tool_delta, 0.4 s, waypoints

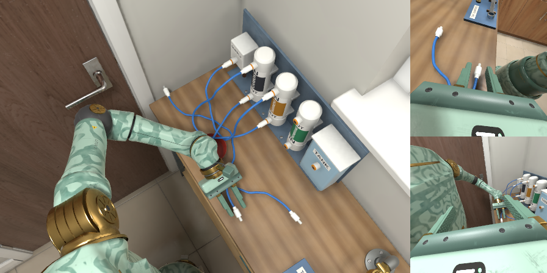R 103 736 -72, -61 7 79, 79 -3 61, 110. L 28 1066 226, 46 56 -69, -84 0 -55, 32. Base. Camera 1103, -5 92 39, 100 6 0

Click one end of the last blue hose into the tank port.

R500501500 L485500516496500502497 B500500500
